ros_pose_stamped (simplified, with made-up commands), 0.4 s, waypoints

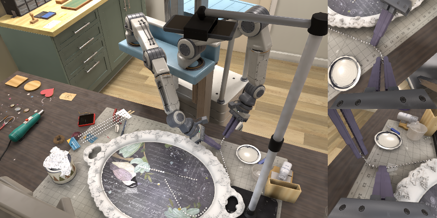R 468 482 16, -40 67 -63, 86 51 0, 0. L 399 481 40, 50 -15 -85, -28 -96 0, 7. Camera 1161 837 972, -52 -51 -68, -66 75 -5
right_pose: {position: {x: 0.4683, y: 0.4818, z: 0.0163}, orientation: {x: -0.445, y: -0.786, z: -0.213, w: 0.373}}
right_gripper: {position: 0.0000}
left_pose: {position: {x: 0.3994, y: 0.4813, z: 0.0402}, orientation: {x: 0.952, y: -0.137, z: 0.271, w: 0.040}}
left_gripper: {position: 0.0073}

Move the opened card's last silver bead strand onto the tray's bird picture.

right_pose: {position: {x: 0.4669, y: 0.4788, z: 0.0066}, orientation: {x: -0.448, y: -0.788, z: -0.206, w: 0.368}}
right_gripper: {position: 0.0004}
left_pose: {position: {x: 0.4325, y: 0.4923, z: 0.1267}, orientation: {x: 0.999, y: 0.010, z: 0.044, w: 0.000}}
left_gripper: {position: 0.0000}
